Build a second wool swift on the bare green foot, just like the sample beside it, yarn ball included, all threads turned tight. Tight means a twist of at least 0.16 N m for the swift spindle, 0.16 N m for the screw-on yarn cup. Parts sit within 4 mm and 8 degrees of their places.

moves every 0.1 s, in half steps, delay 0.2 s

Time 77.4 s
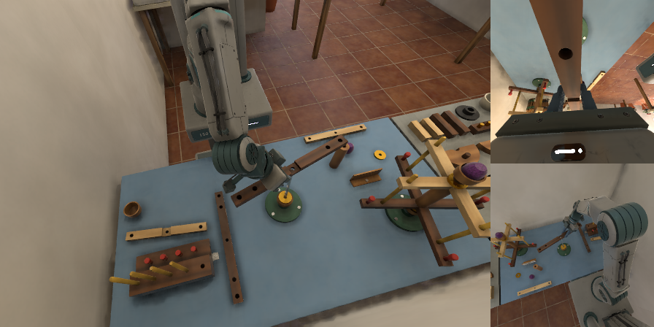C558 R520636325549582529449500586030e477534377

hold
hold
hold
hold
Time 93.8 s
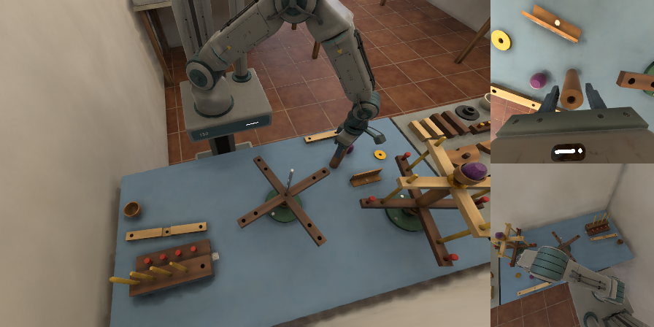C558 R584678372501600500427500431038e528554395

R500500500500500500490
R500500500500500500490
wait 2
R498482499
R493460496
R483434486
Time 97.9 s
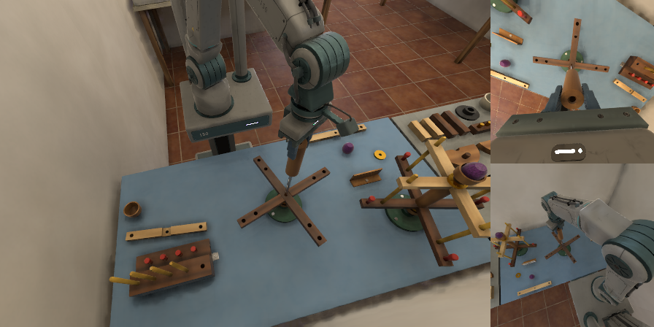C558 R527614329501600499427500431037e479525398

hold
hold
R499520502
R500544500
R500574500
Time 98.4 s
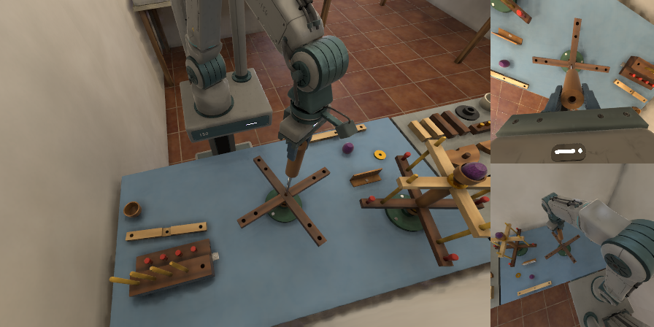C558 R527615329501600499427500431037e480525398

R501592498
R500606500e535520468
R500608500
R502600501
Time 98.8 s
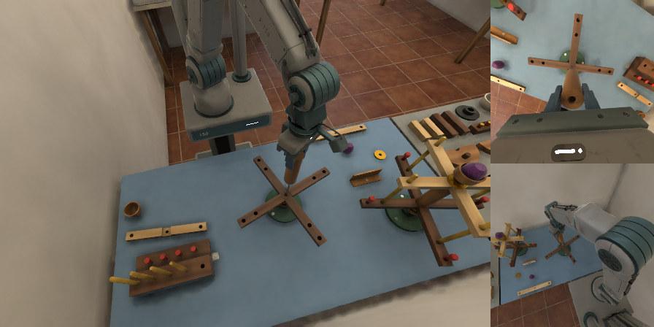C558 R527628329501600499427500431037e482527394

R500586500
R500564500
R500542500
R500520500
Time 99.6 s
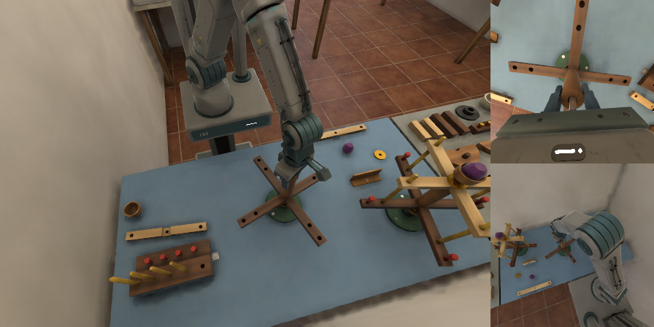C558 R527654329501600499427500431037e492534384

hold
hold
hold
R500488500
R500466500
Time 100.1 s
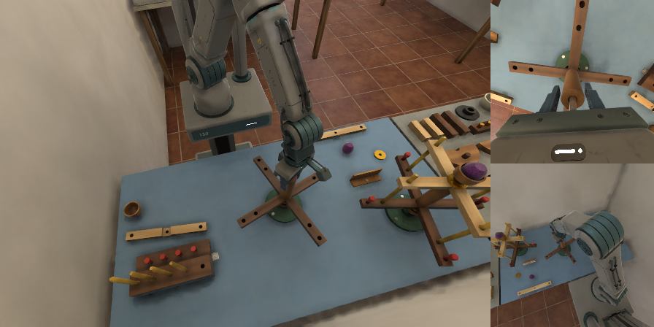C558 R527654329501600499427499431048e492534384

R497452501
R496450502
R485460509
R467468521
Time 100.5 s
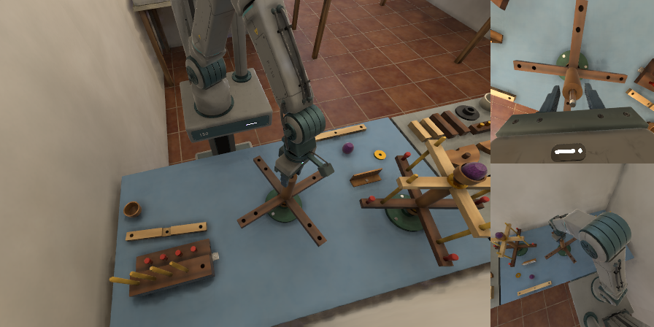C558 R527646329501600499427500431048e489532387

R436480527500502500500
R411494523498508499500
R397512504498512499483
R394528483498516496500
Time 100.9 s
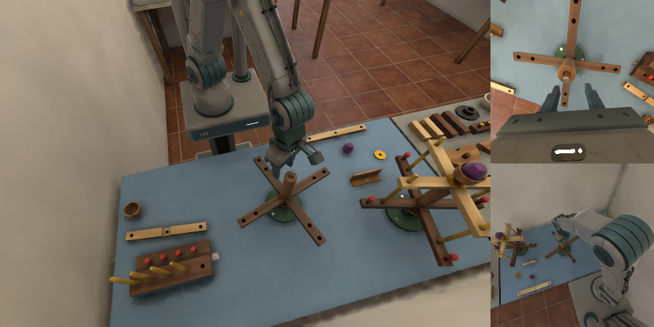C558 R516642333501600498426499433048e481527394

R396542462498518496500
R401552447497520498500
R409556438496520499500
R414556434496518499500
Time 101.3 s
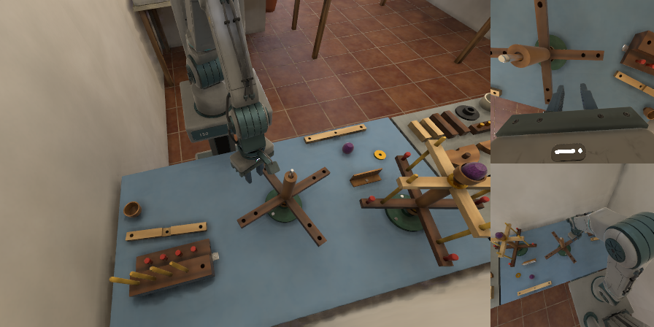C558 R495649327503600496418500442031e476528389

R417556430497518498500
R417556426497518498500
R419556423495520497500
R421554424494520498500
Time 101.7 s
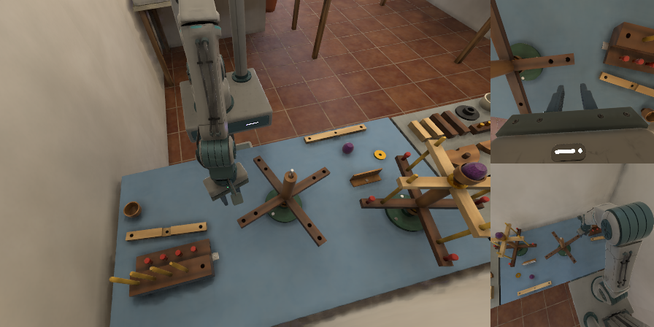C558 R480659315504600494412500452031e474532378

R421552424494520498500
R420552425496518499500
R420552428496518499500
R427552437496516499500
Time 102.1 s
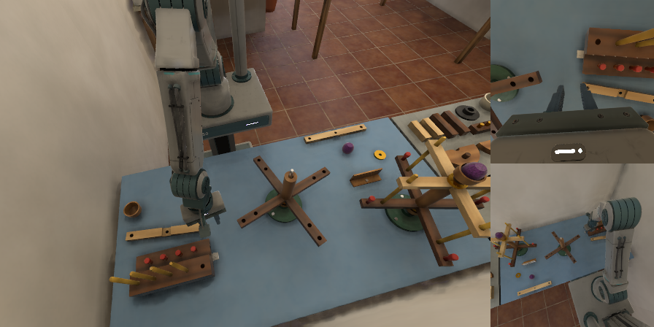C558 R462672298504599490406500466031e466544359

R441550451496514499500
R459546468496510499500
R478534483
hold
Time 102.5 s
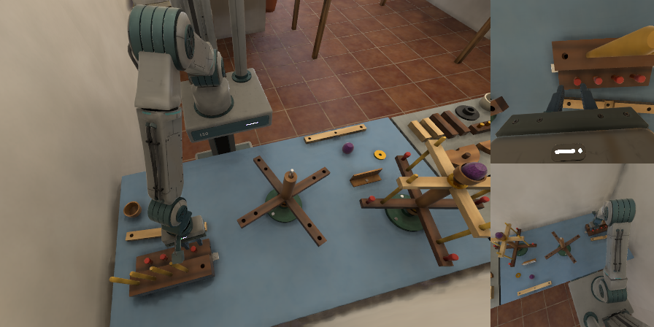C558 R449682288503599487403500475031e459555349

R498504499
hold
hold
hold
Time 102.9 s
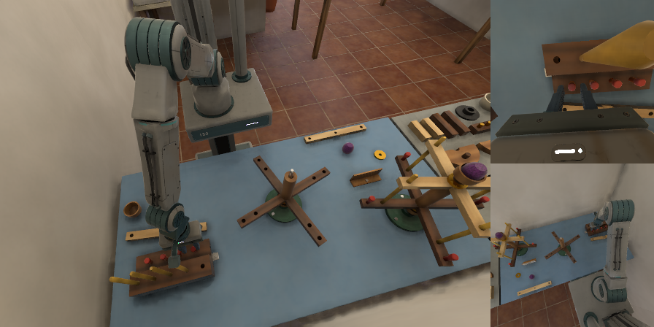C558 R448684287503599486403500476031e458556348

hold
R502514501500502500500
R500530500
R500542500
R501538498
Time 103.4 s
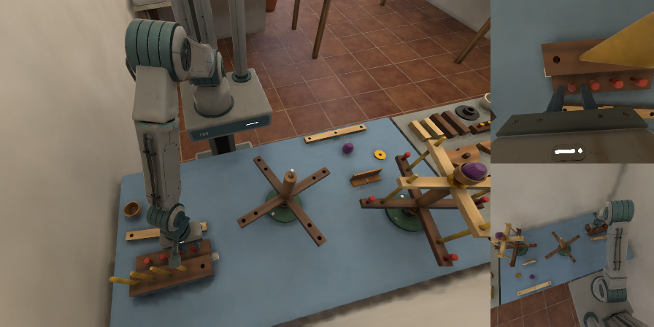C558 R449686287503599486403500477031e458557347

R502524501
hold
hold
R500500500500500500469
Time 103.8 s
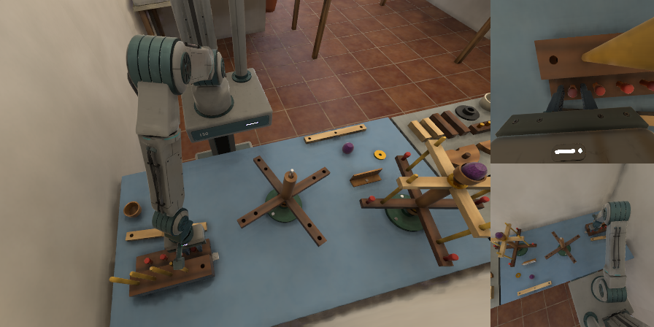C558 R449692287503599486403500477031e457561344

hold
hold
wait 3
R500482500
R500464500e512478515
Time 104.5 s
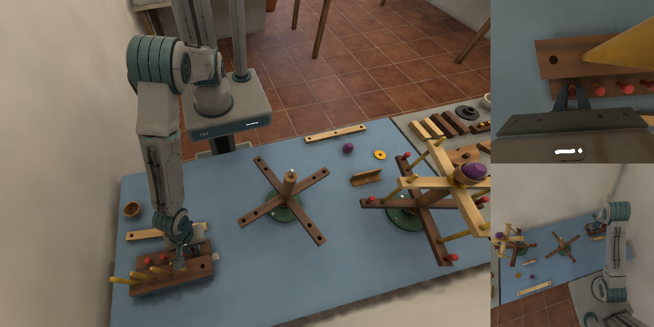C558 R449692287503599486403500477016e457561344

R503458502e514474519
R510464507e514476519
R528466516500496500500e518472524
R547458524500490500500e527462532
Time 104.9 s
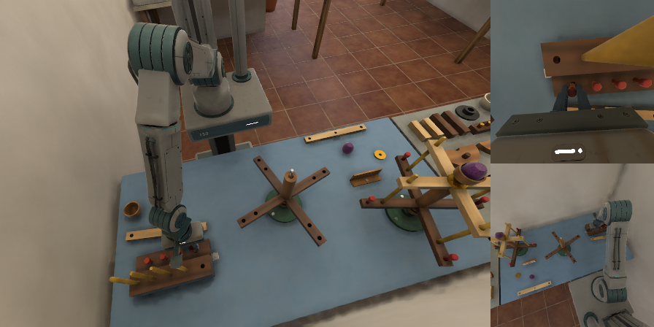C558 R449686287503599486403500477016e459557347

R570450532500484500500e536456540
R579444536503482499500e540452548
R588442537503480499500e543454550
R593446537500480500500
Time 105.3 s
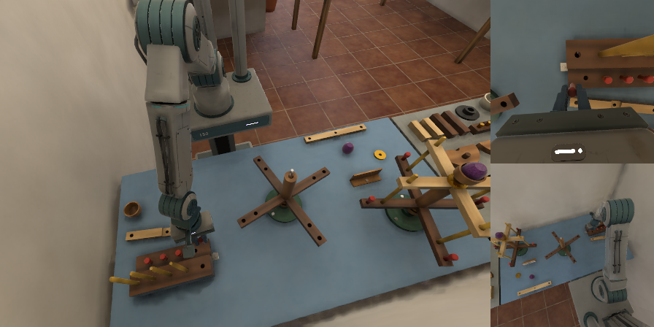C558 R462676293504599487405500468016e466548355

R594458536500480500500
R590470538500482500500
R576484534503486499500
R561496528501488498500
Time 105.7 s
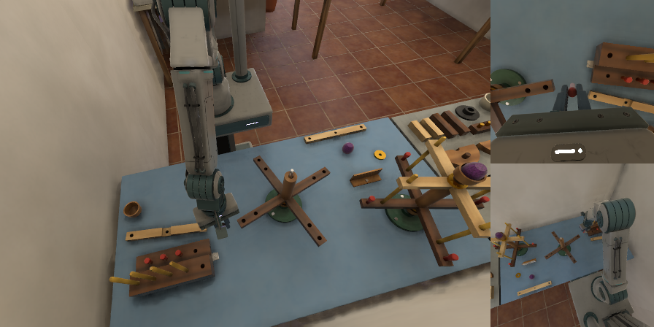C558 R480667300506599487411500455016e474541365

R544506520500490500500
R533510515500494500500
R519508510
hold
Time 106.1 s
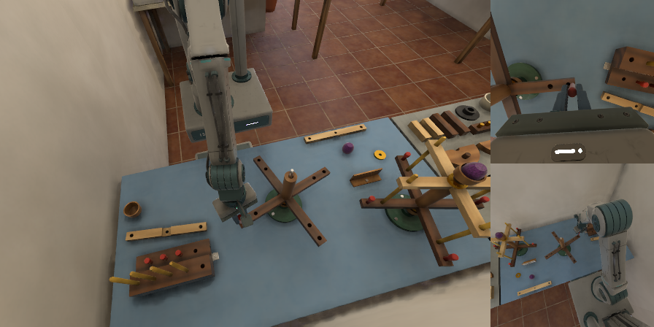C558 R490667305507599488414500449016e478540367

hold
hold
hold
hold
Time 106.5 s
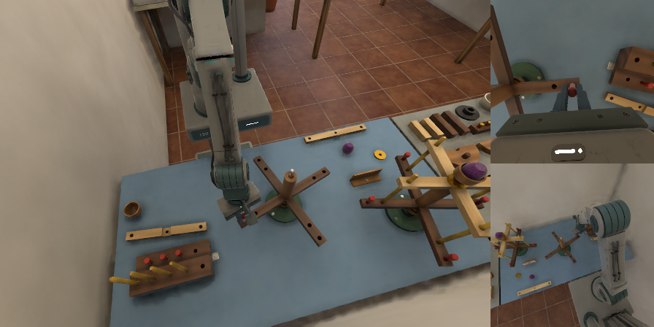C558 R491668306507599489414500449016e479540367

hold
R498508503
R496516507
R496520507501500498500
R499518502
R500518500
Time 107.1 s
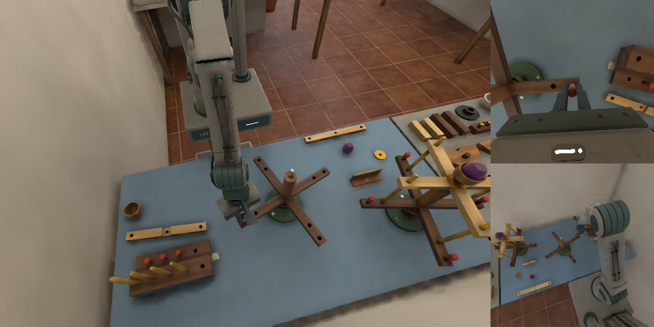C558 R490670307507599489414500449016e478541366

R500516500
R500510500
hold
hold
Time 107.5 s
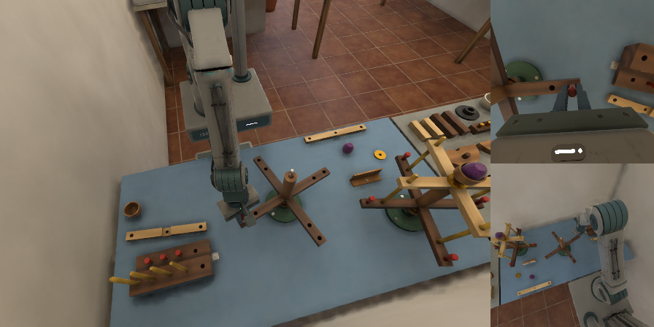C558 R490673307508599489414501449016e478543364

hold
R500500500500500500512
hold
hold
hold
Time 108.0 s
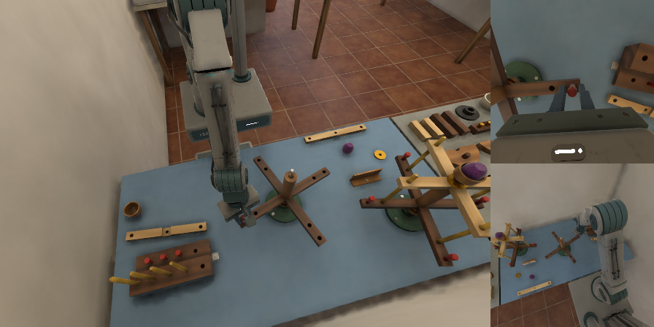C558 R491673307508599489414501449028e478543364

R500490500
R500472500
R493460500
R485464497
R463474490500502500500
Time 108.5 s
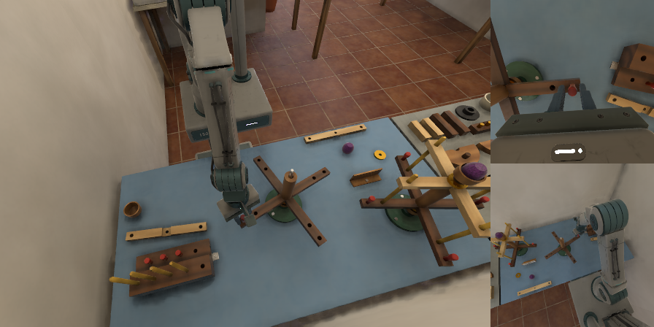C558 R491671307508599489414501449028e478541365

R434480480500508500500
R409492471500512500503
R394512464500516500500
R396534458500518500500
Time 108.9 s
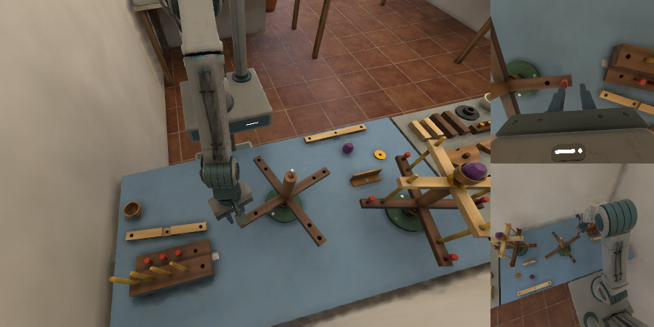C558 R481665304507599489412501452029e472539367

R398550454499518502500
R401554454499518502500
R401556454499518502500
R406550454500516500500e458552451
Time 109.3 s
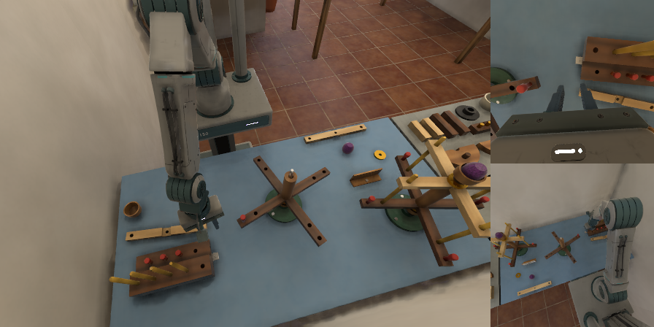C558 R463670296506599488408501462031e465544360

R413540457500514500500
R429530465497512501500
R446526476497508501500
R468520486499506502500
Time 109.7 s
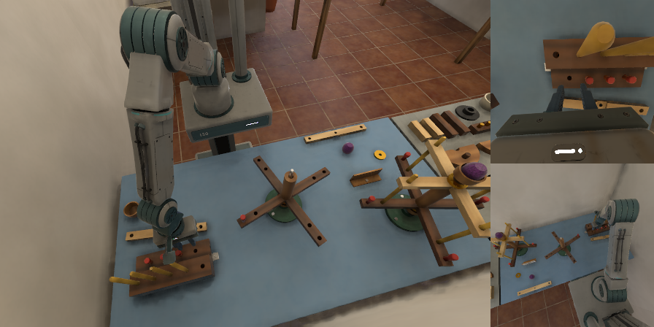C558 R442681286504599487404501473031e454556348

R486510493500502500500
hold
hold
hold
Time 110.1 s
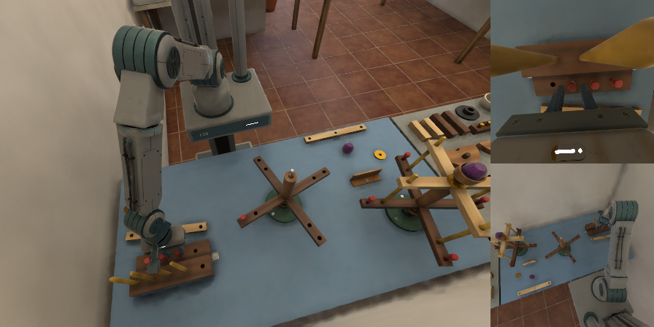C558 R436685284503599487403500477031e452559346

hold
R500514500
R500530500
R500540500
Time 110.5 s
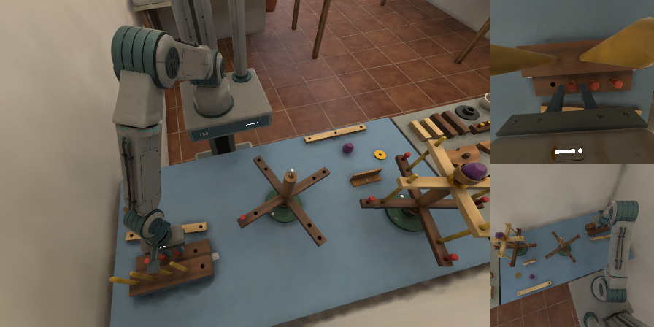C558 R436685284504599486403500476031e451559346

R501536498
R500522500
R500508500
hold
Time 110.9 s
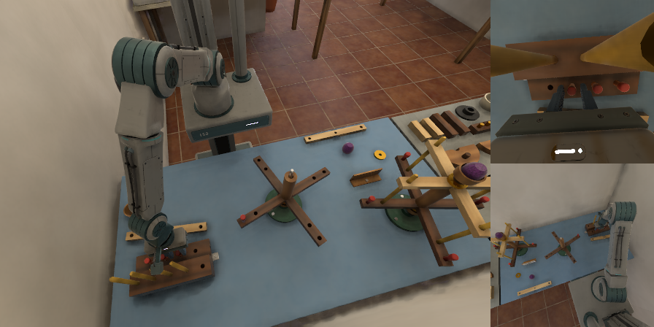C558 R436691284504599487403500476031e450563344

R502500501500502500469
hold
hold
hold
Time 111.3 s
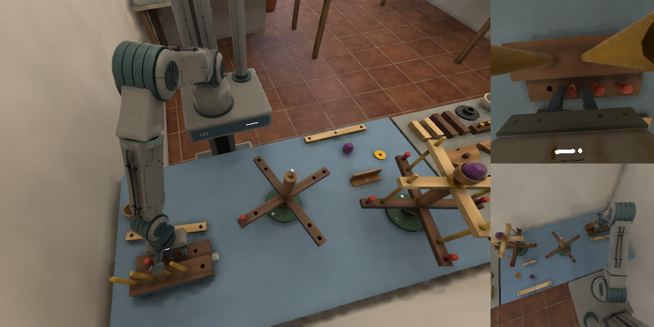C558 R436692284504599486403500477025e450564343

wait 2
R499482502
R501464503
R507458504
R516466508
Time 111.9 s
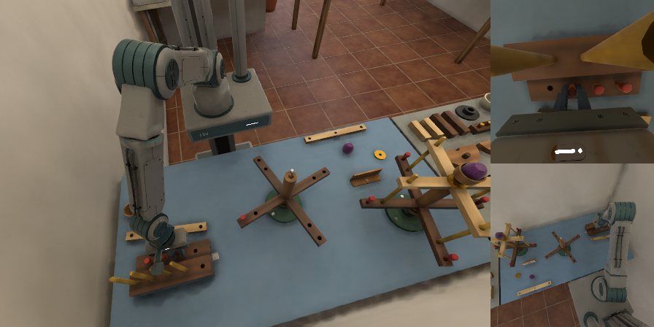C558 R436689284503599486403500477016e451561345

R539472516500510500500
R566472524500522500500
R591470526500532500500
R603470525502536501500
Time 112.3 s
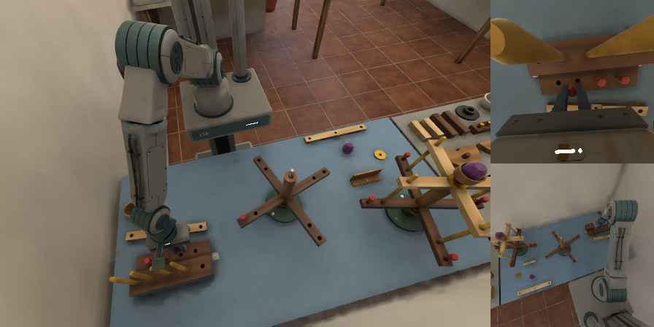C558 R444682287503599486401500484016e457555349

R611470521502538501500
R615472514502538501500
R616474510500538500500
R615476504500538500500e607504535
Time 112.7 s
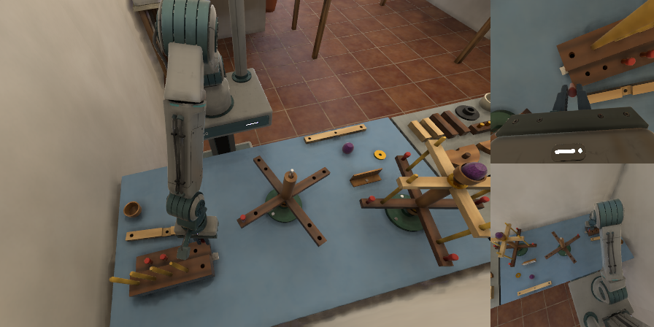C558 R465676291498599487400499510016e478550355

R615478500500538500500e604512535
R616482498500538500500e598520533
R615484497500538500500
R616482495501538498500
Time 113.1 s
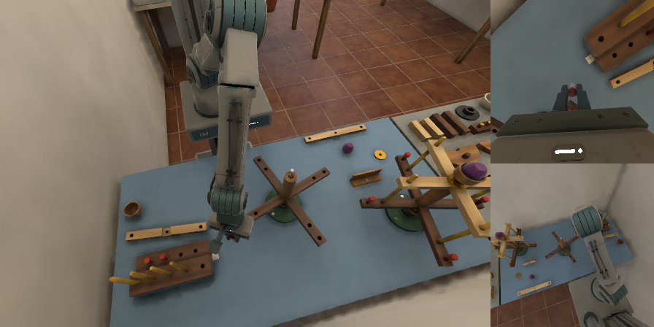C558 R486672292495599487406499533016e494551360

R616484495503538499500
R616486495502538501500
R615488497500538500500
R616488498500538500500
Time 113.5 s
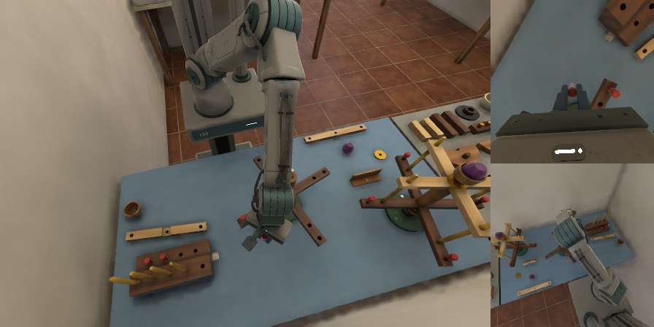C558 R509669291492599490418498557016e510557366

R614490498500536500500
R607492501500534500500
R589496504498530499500
R569498505499524497500
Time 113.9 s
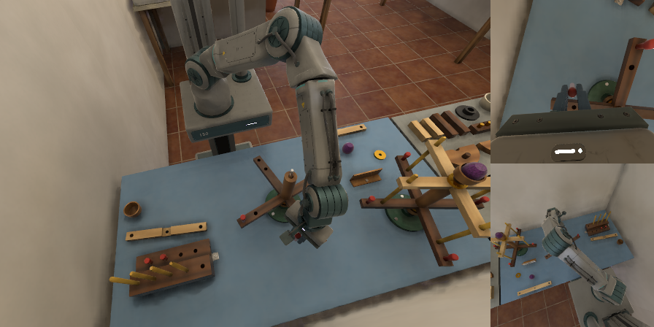C558 R535667290488599493437498578016e525568371

R552504505501516498500
R538506504501512498500
R521506502500508500500
R507502500
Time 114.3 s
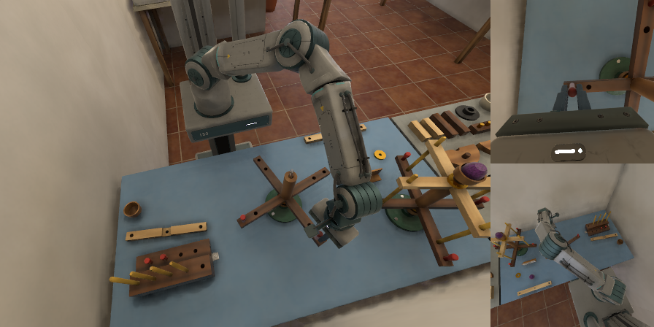C558 R547667291488599495448498585016e529574372

hold
hold
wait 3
R503508502
R506516506501500498500
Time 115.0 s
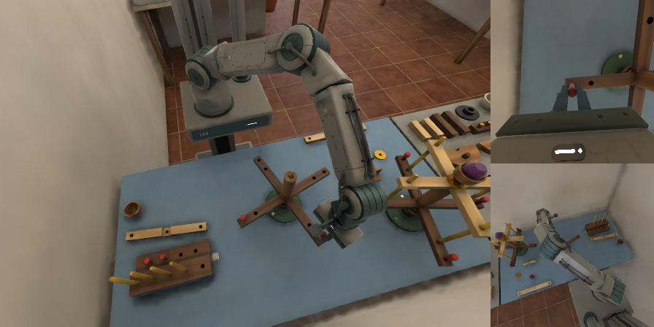C558 R548668291488599495449498586016e530574372

R504520505e509514501
R502518501e507514500
R500518500
R500514500
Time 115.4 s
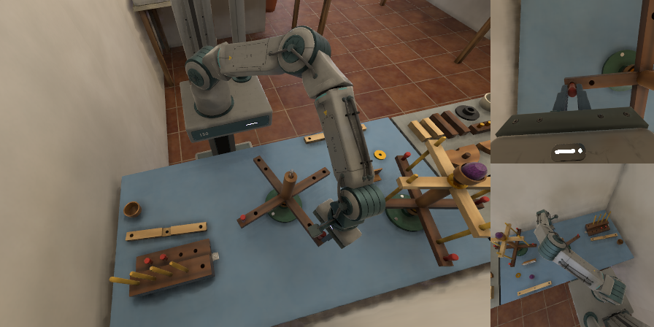C558 R548671292489599496450498586016e531577372

R500510500
hold
hold
hold
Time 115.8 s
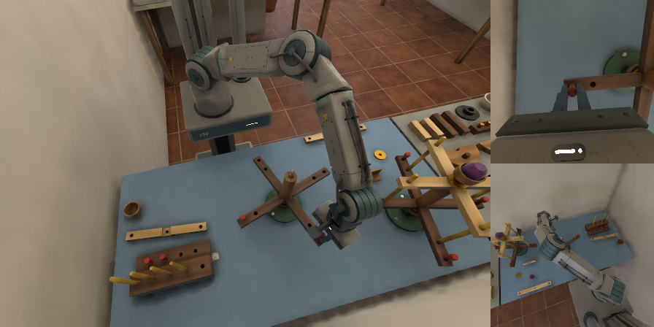C558 R548673292489599496449498586016e531578371

R500500500500500500512
hold
hold
hold
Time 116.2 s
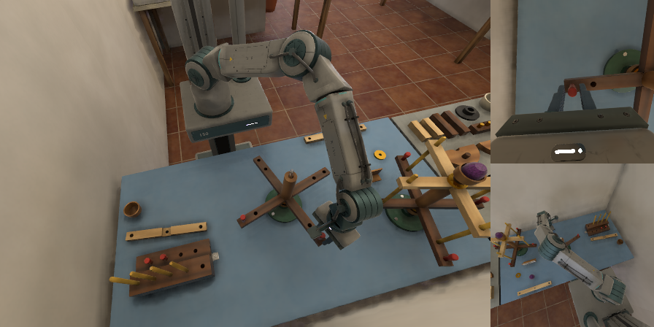C558 R548673292489599495449498586028e531578371

R497496501
R497482501
R497466501
R492466497
R479474496500498500500
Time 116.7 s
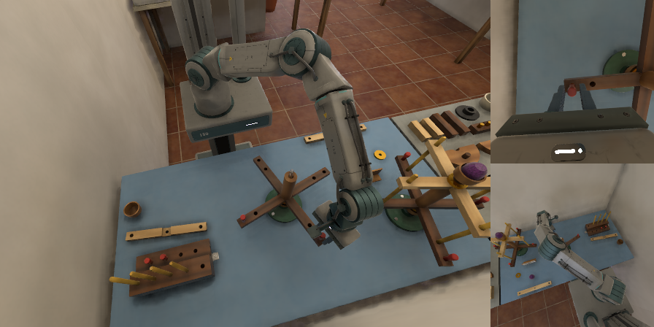C558 R548671292489599495449498586028e531577371

R452486490500494500500
R427492488500486500500
R403498487500476500500
R391502490499468502503
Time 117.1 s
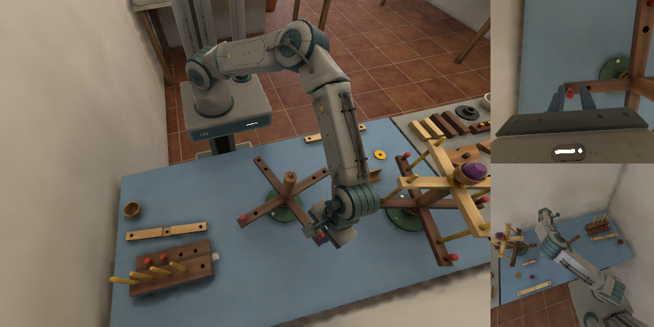C558 R542666291489599495447498585028e529573372

R386506494499464502500
R386510499500464500500
R386512499500464500500
R385514500499464502500e442466479
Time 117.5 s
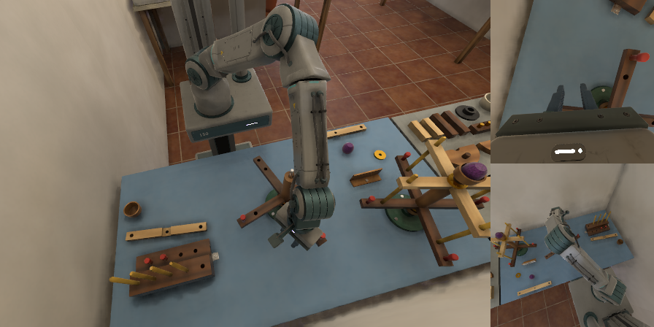C558 R520667289490599492429499571031e520564369

R388516503499464502500e441470477
R387518504500464500500e432474472
R386518502500464500500
R386518502500464500500
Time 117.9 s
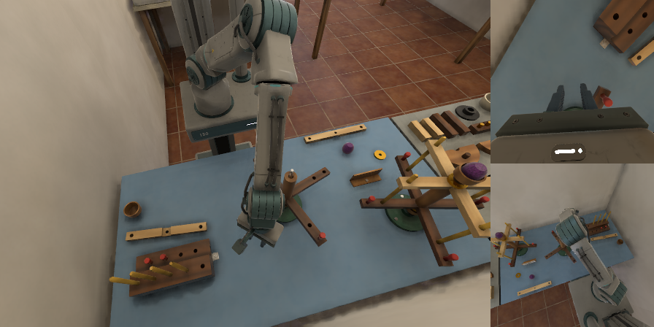C558 R498670289492599489414499551031e508557364

R387518500500464500500
R387518497500464500500
R386518494498464499500
R387518493497464501500
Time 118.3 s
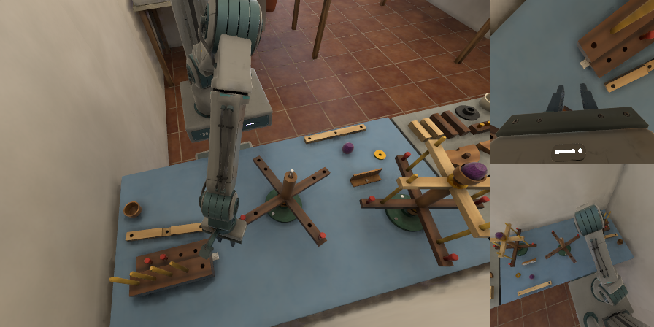C558 R472675289496599488403499525031e487552356

R387516490499464502500
R387516485500464500500
R388516481500464500500
R390518478500464500500
